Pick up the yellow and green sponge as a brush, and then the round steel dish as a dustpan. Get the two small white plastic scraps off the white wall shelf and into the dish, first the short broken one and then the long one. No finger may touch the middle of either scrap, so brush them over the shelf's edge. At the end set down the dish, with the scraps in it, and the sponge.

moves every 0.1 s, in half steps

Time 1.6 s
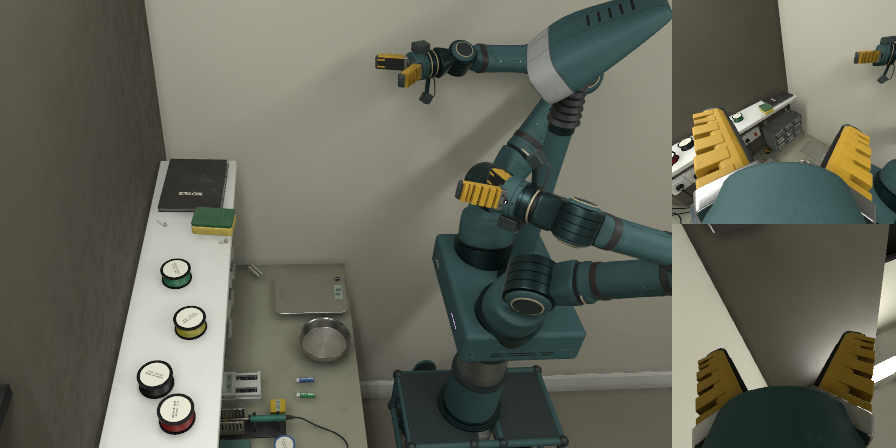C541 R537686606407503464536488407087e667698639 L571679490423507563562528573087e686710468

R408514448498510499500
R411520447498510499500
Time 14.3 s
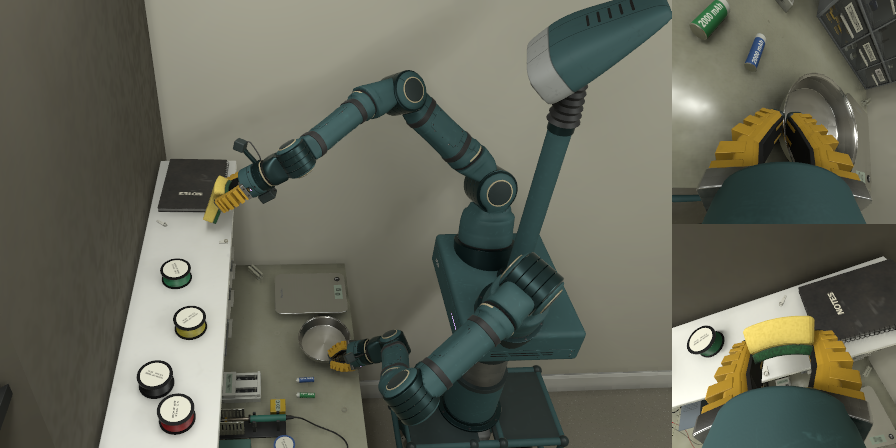C541 R449736546418557503508506600049e549698603 L517872541421558522481445581001e555798459

L498492499
L498480499
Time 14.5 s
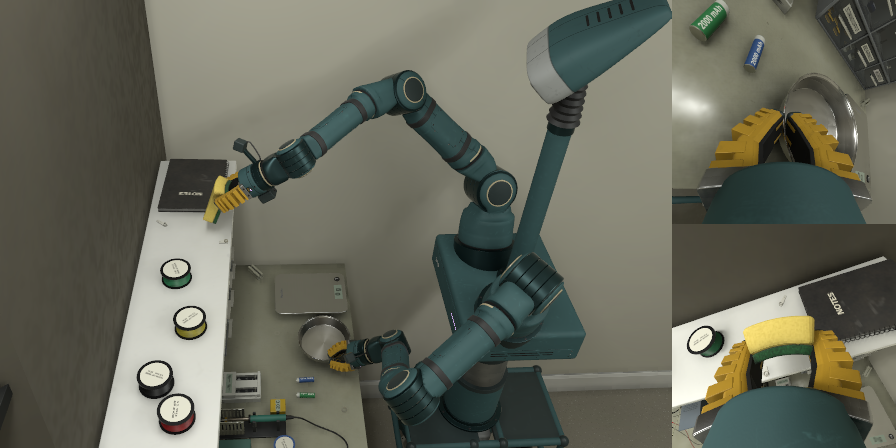C541 R449736546418557503508506600049e549698603 L517871540421557522482444581001e555798459

L496464501
L493450502
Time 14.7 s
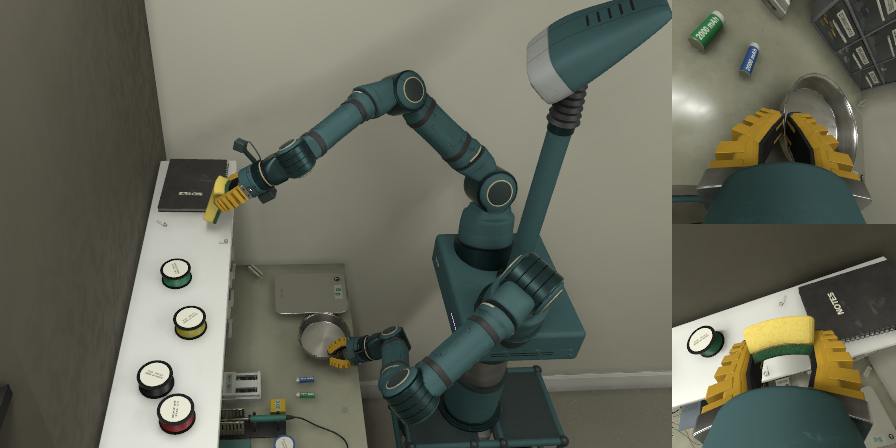C541 R449736546418557503508506600049e549698603 L517868541421557522482444581001e554796458

L492448499
L496458501e491470495
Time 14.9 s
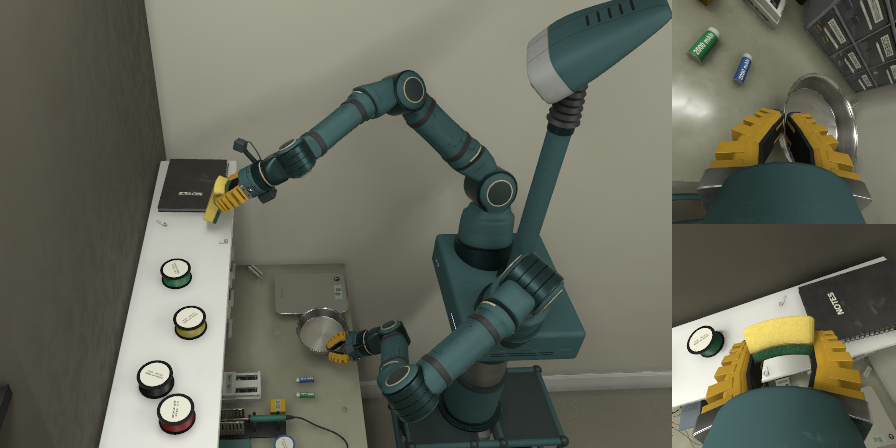C541 R449736546418557503508506600049e549698603 L516863540421558522482444581001e554793456

L498474499
L497488501
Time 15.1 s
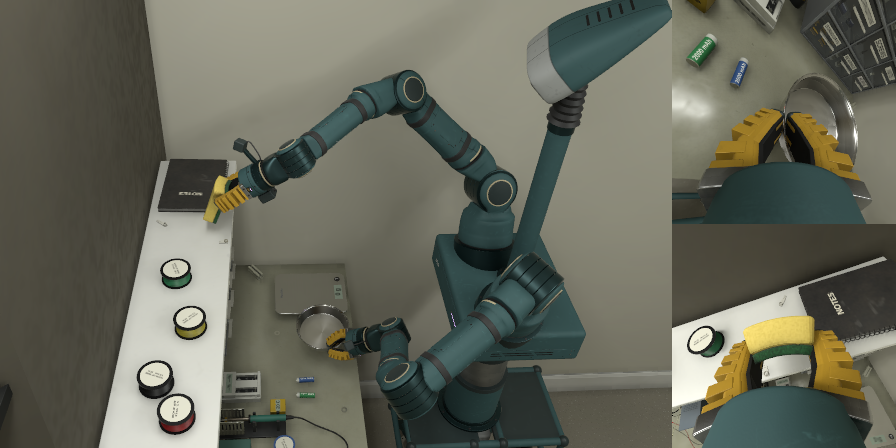C541 R449736546418557503508506600049e549698603 L516860541421558522482444581001e553790456

L498496499
L500498500
hold
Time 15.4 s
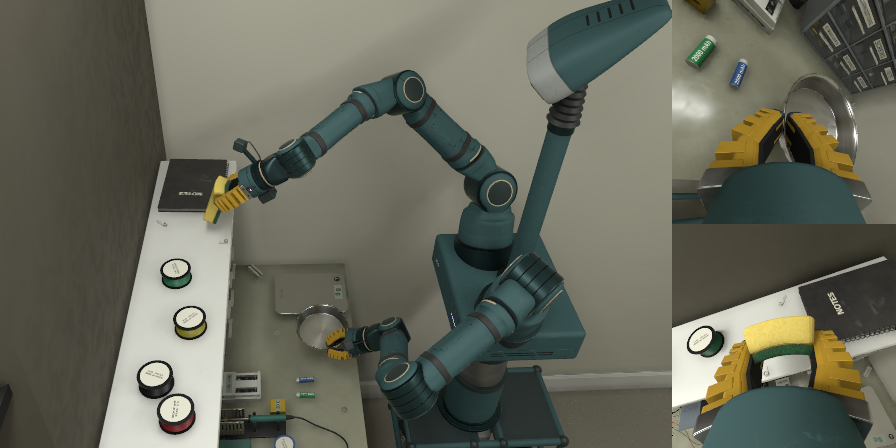C541 R449736546418557503508506600049e549698603 L515859541421557522482444581001e552790456

L499492497
L496480494
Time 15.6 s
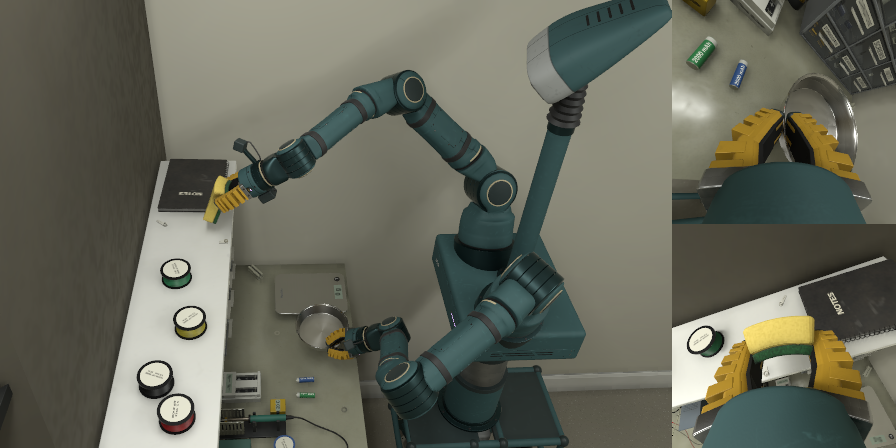C541 R449736546418557503508506600049e549698603 L515858540421557522482444581001e552789456

L489460490
L484438486
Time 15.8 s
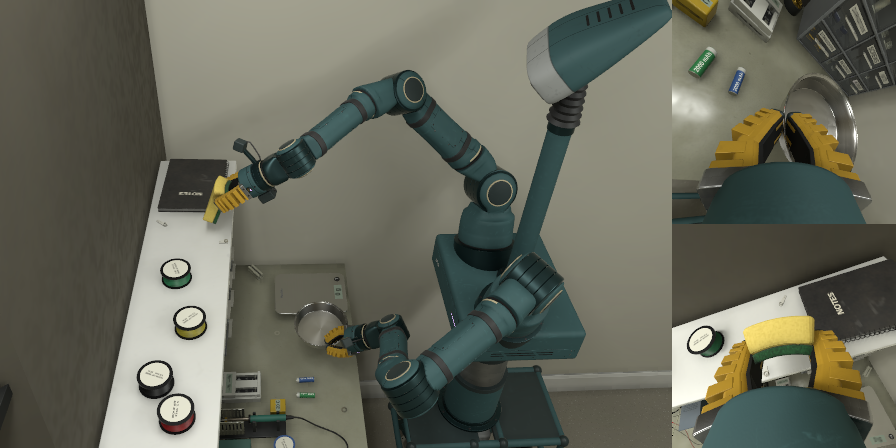C541 R449736546418557503508506600049e549698603 L514855539421558522482445581001e552786455

L477416481499500502500
L475406476e497410480
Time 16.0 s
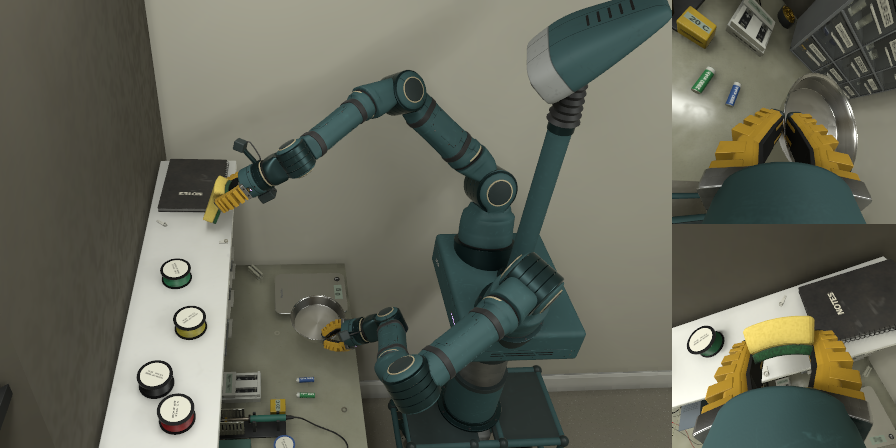C541 R449736546418557503508506600049e549698603 L511844537421557521482445582001e552779452

L471398475499500502500
L471398475499500502500
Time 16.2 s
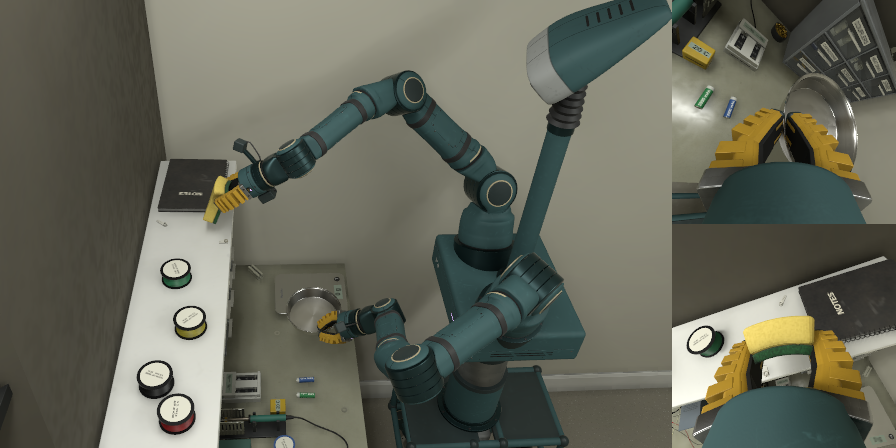C541 R449736546418557503508506600049e549698603 L508833534421557521482446582001e552768450

R501500498 L471398475499500502500
L470394472499500504500
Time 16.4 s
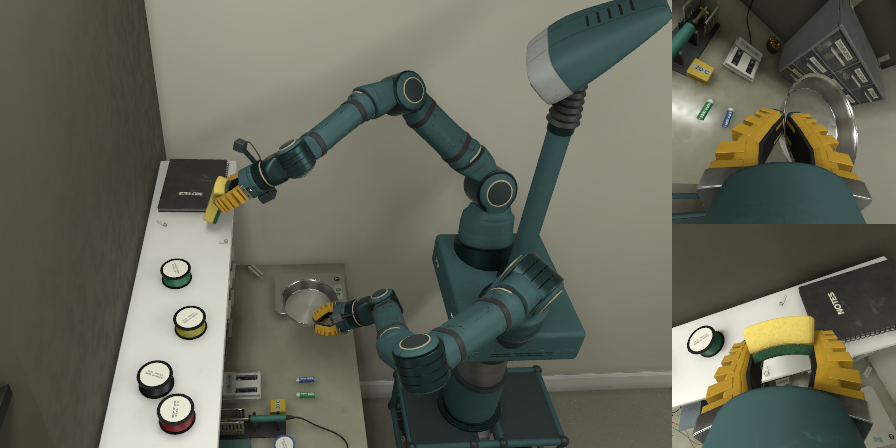C541 R449736546418557503508506600049e549698603 L506825532421557521482446582001e554757448

R500502494500498500500 L472396473
R500502489500496500500 L469394474499500502500
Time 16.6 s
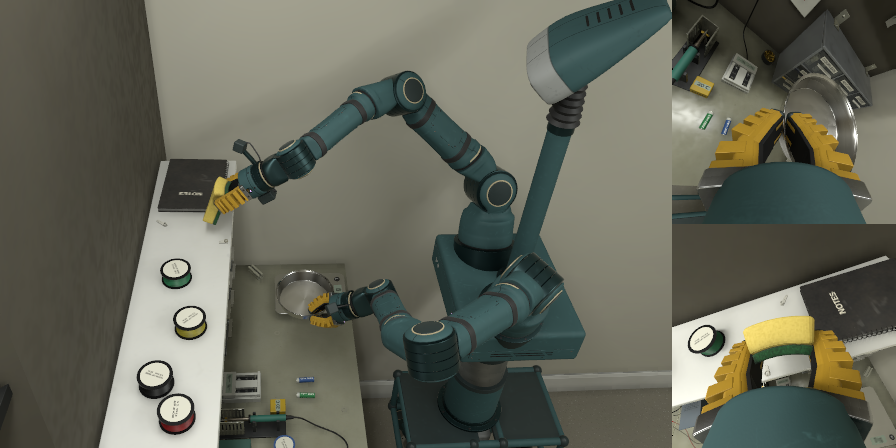C541 R449736545418557502507506600049e549698603 L503814529420557520483447583001e557746446

R501502485502494501500 L471396475497500501500
R499504485502494501500 L469394474497500503500
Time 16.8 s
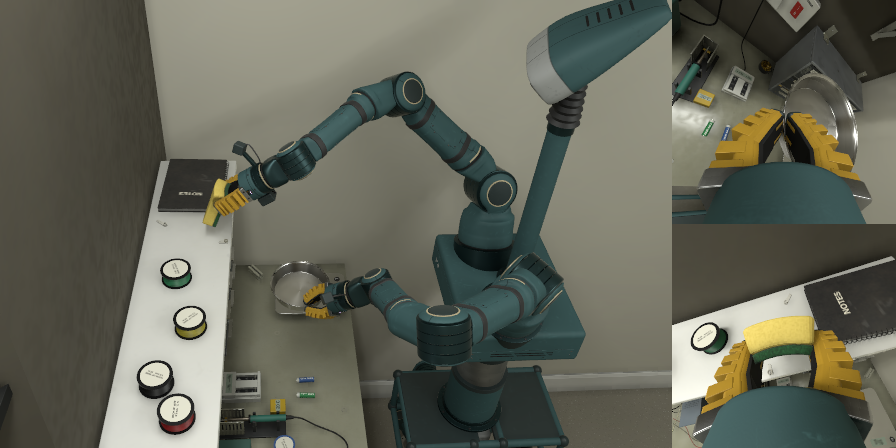C541 R449737543418557501504505600049e549698602 L499800525420557520483448584001e561734446

R500506481502494501500 L469394474497498503500
R500506477500492500500 L469396474497498503500
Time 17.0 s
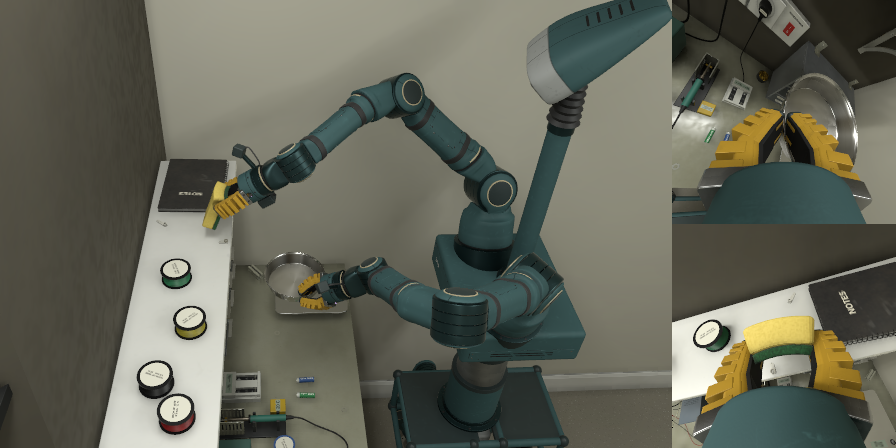C541 R449737541418557499502505600049e548699601 L495789523420557518483449584001e566723447

R499506474500490500500 L465400475497500503500e551404525
R498506476502490501500 L454412475496500505500
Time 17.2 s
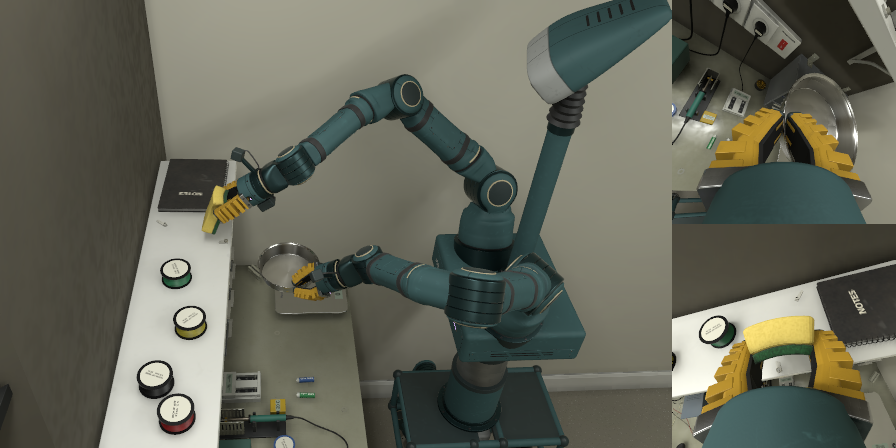C541 R448738539418557497499505600049e547699601 L493782520419557517484450585001e572712450

R500506477502492501500 L441430481
R499506478502492501500 L430452483499500502500
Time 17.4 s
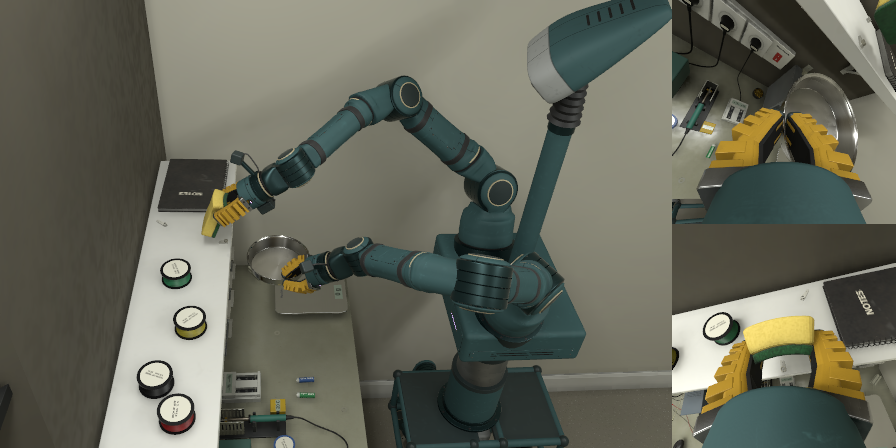C541 R448739536418557494496504600049e547700600 L485773518419556517484451586001e574707453

R499504480502492501500 L424472486499500502500
R499504485 L427488491
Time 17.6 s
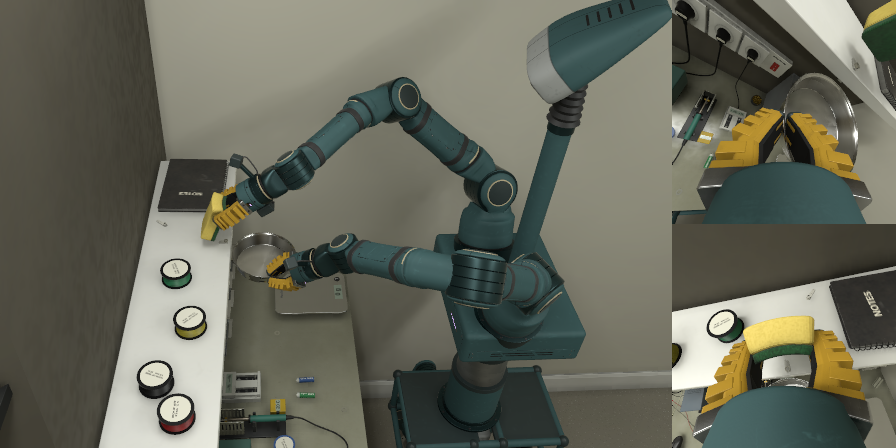C541 R448739534418557492493503600049e546701599 L476771517419556516484452586001e572706455

R500502489500496500500 L438496495
R501500492 L453498496
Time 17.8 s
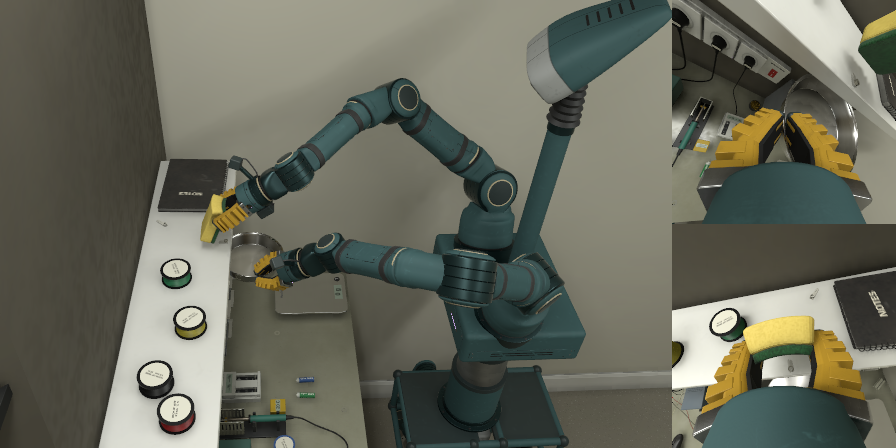C541 R448739533418557491492503600049e546701598 L470770516419556516484452586001e568708457

R501500496500498500500 L474500497
L490498499
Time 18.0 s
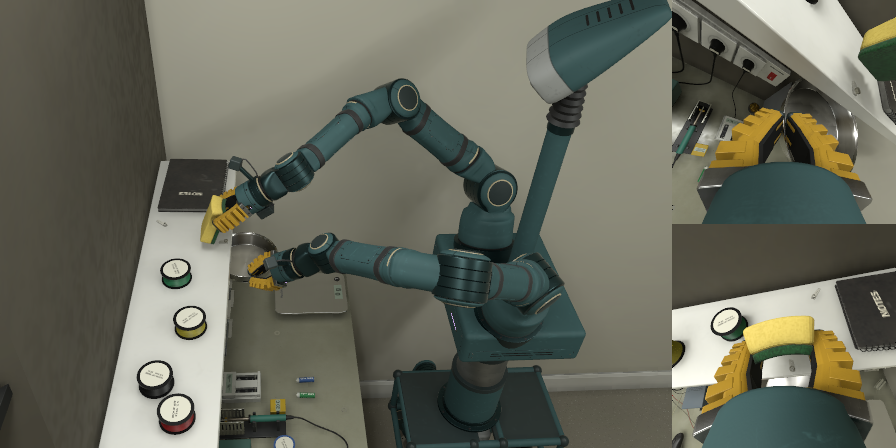C541 R448739533418557491491503600049e546701598 L468770516418556516485452586001e567709458

R500500500
hold
L500500500
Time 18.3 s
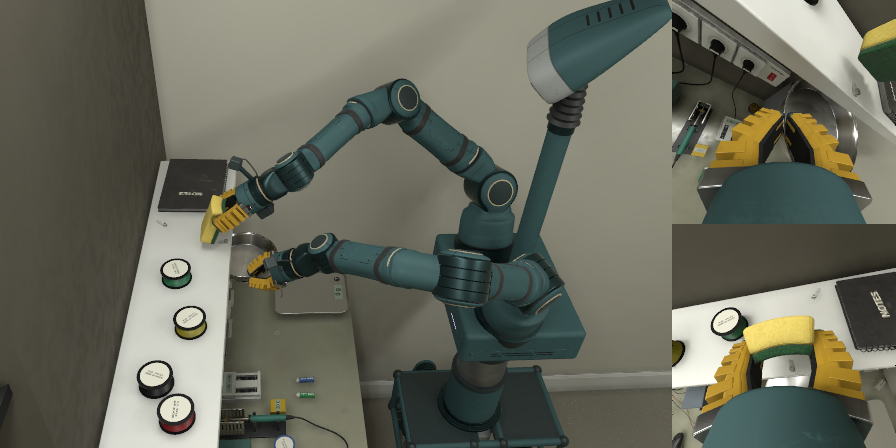C541 R448739533418557491491503600049e546701598 L468770516418555516485452586001e567709458

R500506500
R502518501501500498500
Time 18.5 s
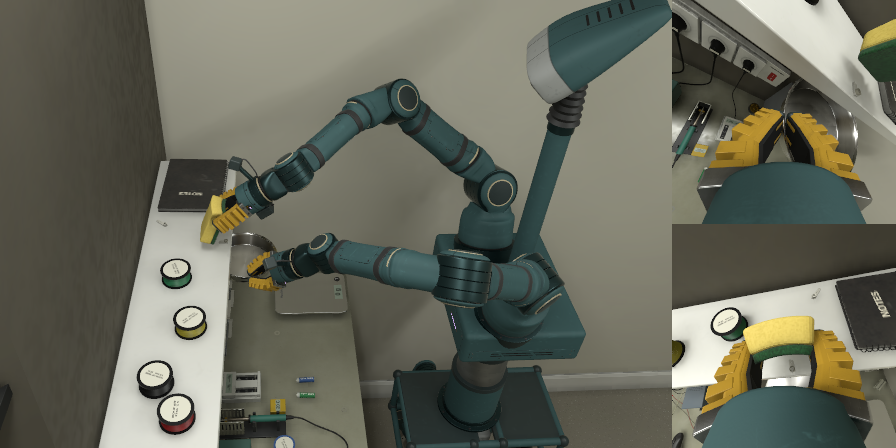C541 R448739533418557491491503600049e545701598 L468770516418556516485452586001e566709458

R504526501
R506524500e495506507
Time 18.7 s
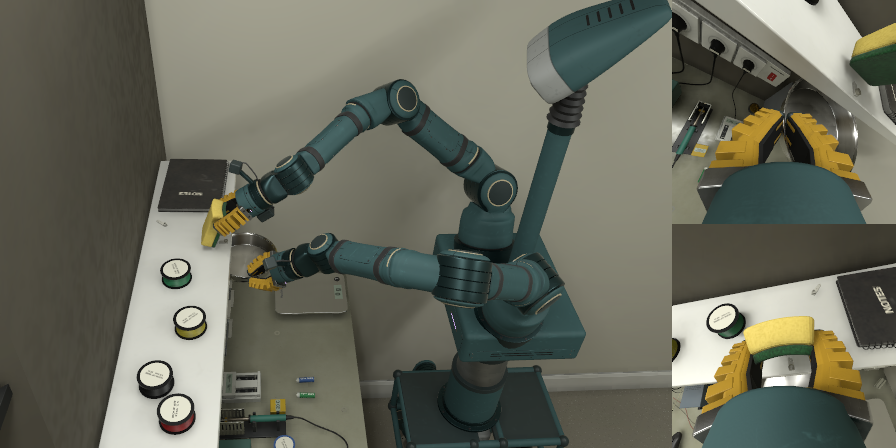C541 R448743533419558491491503600049e545702598 L468770516418556516485452586001e566709458

R517516500
R529506502
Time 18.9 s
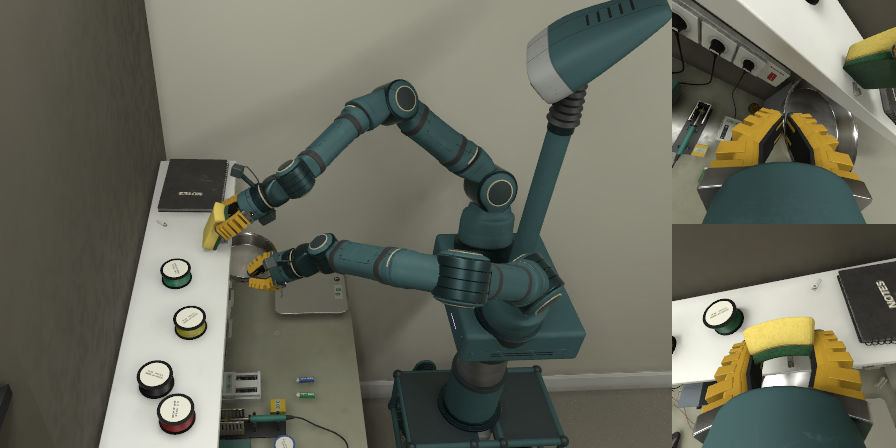C541 R450745533419558491491503600049e545702599 L467770516418556516484452586001e566709458

R535498504 L502498501
R530496504
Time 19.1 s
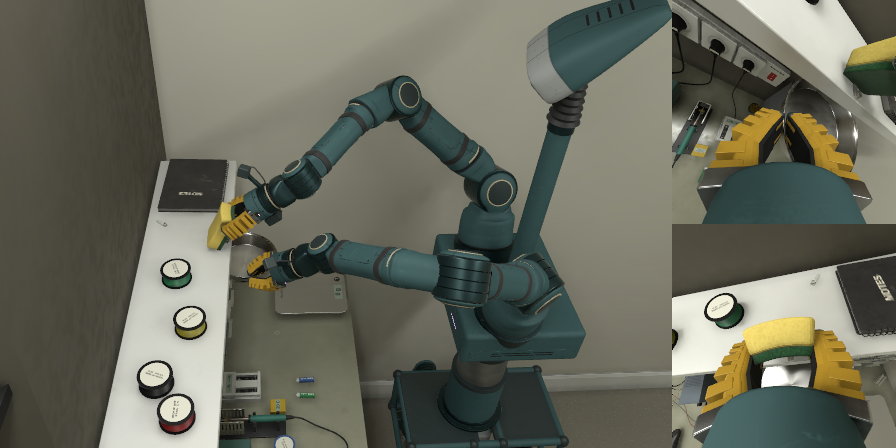C541 R452744533419557491491503600049e547700601 L468770516418556516485452586001e566709458

R528500504
R526500503
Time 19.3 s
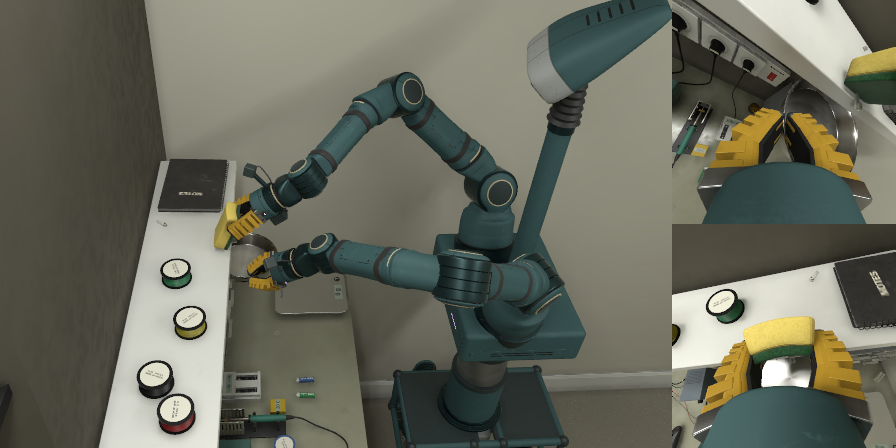C541 R456744534419557491491503600049e549698602 L468770516418556516485452586001e566709458

R521494501
R513482500
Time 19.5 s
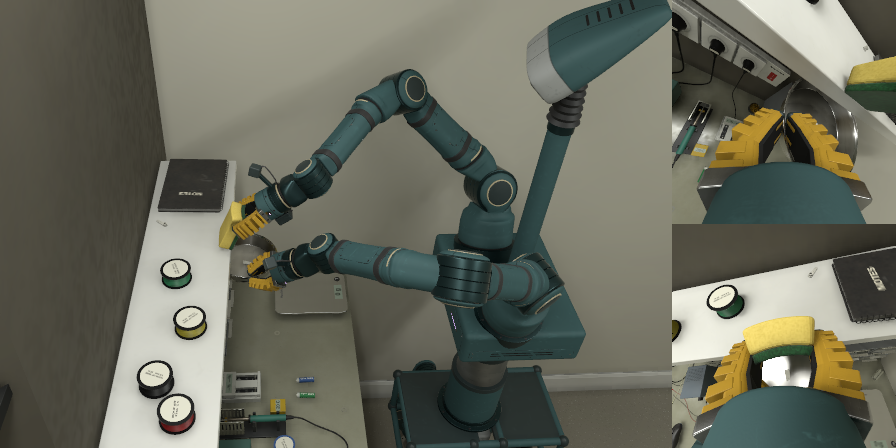C541 R458744534419557491491503600049e550697602 L468770516418556516484452586001e566709458

R504476499
R498472499501500498500
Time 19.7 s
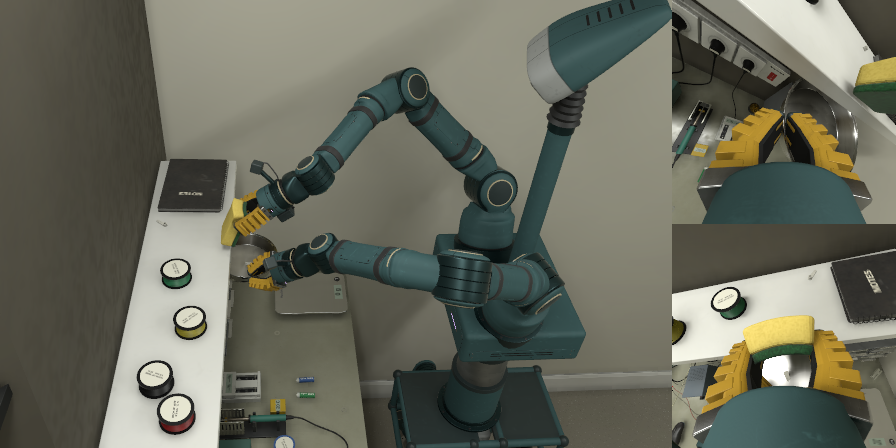C541 R459742534419557491491503600049e551696603 L468770516418556516485452586001e566709458

R498476499
R500486500
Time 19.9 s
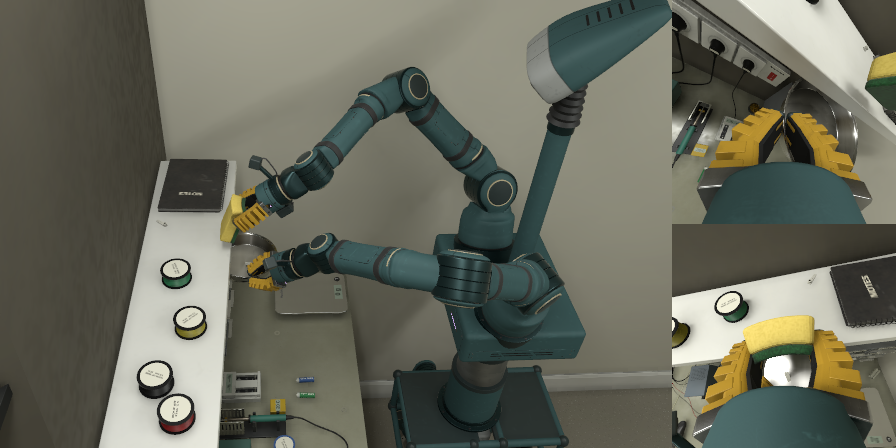C541 R459739534419558491491503600049e551695603 L468770516418556516484452586001e566709458

R500496500
hold
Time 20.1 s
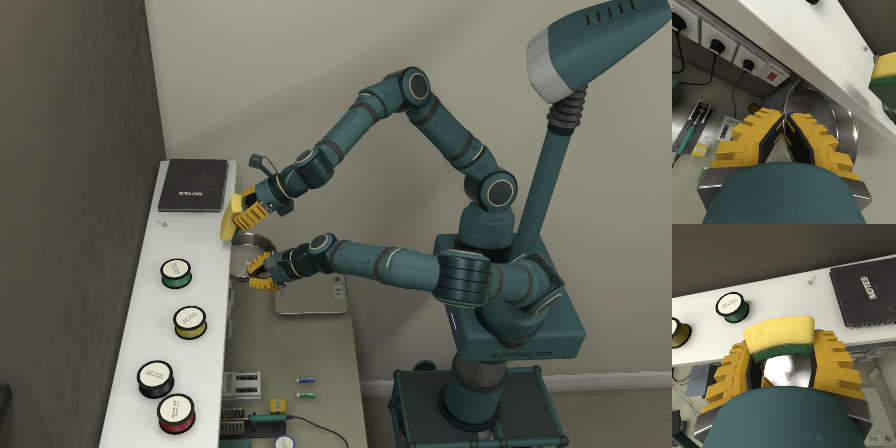C541 R459738534419558491491503600049e551695603 L468770516418556516485452586001e566709458

hold
R497500501499498504500
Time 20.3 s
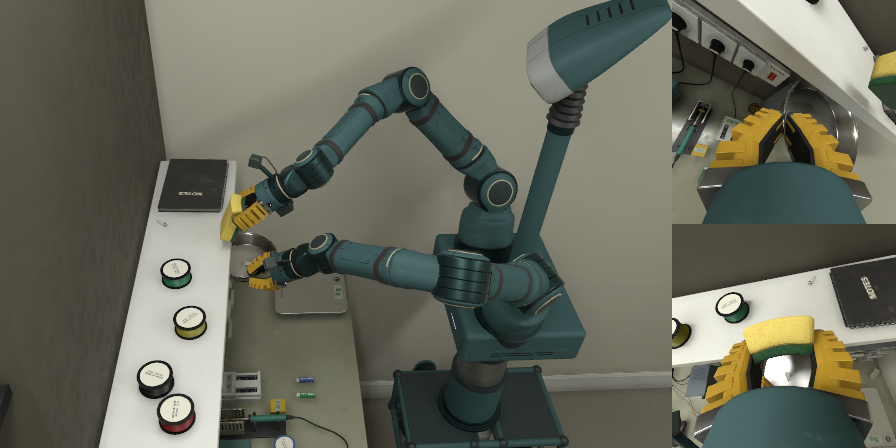C541 R459738534419558491491503600049e551695602 L468770516418556516484452586001e566709458

R495500502497496508500
R491498507496492511500
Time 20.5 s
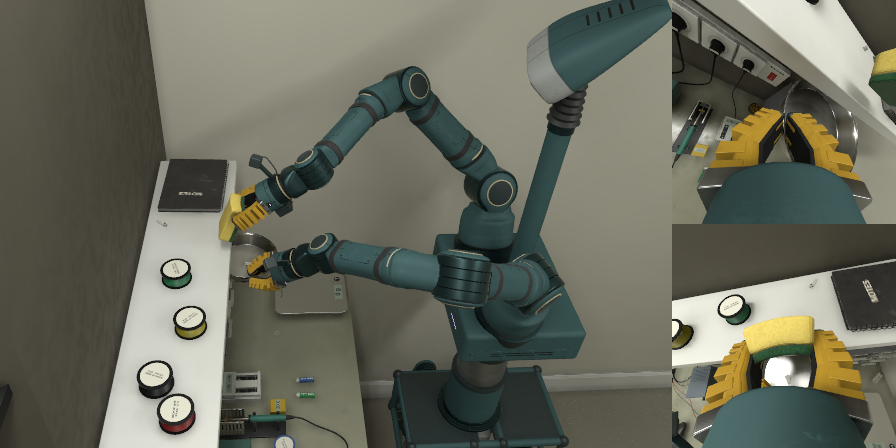C541 R458738534417555489489503599049e551695603 L468770516418556516485452586001e566709458

R486498510495490515500
R481498512495486519500
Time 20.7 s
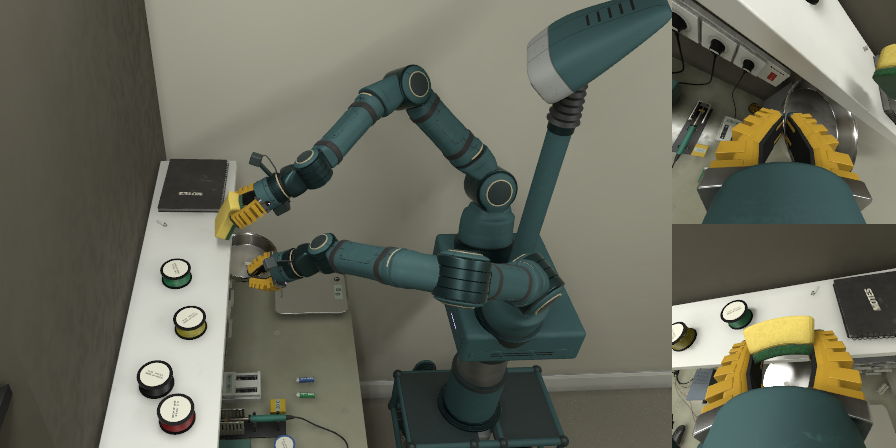C541 R456738535415550484485505599049e552695605 L468770516418556516485452586001e566709458

R479498512494484521500
R476498513494484523500
